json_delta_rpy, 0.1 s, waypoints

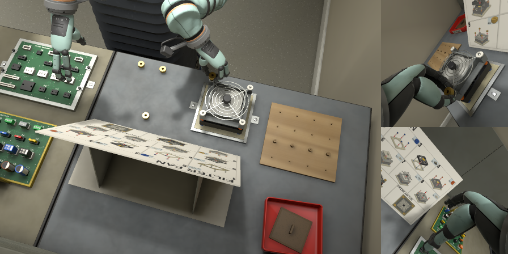R 462 15 244, 0 0 -100, 100 0 0, 81, tips 13 -10 103, 18 89 104, 3 90 105. L 336 312 101, 0 1 -100, -23 -97 -1, 15, tips 13 -25 104, 20 -52 105, 6 -52 105. Base. Camera 841 386 933, -38 -10 -92, -25 97 0

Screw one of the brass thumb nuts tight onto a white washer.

{"right": {"position": {"x": -0.1, "y": -0.1, "z": 0.1}, "rotation": {"roll": 0.0, "pitch": -0.1, "yaw": 0.0}}, "left": {"position": {"x": -0.1, "y": -0.4, "z": -0.8}, "grip": 0.00, "thumb": {"thumb_x": 0.1, "thumb_y": -4.9, "thumb_z": -1.2}, "index": {"index_x": -0.4, "index_y": 2.3, "index_z": -0.6}, "middle": {"middle_x": -0.1, "middle_y": 1.8, "middle_z": -0.4}}, "base": {"forward": 0.1, "left": -0.1, "turn_left": 0.0}}
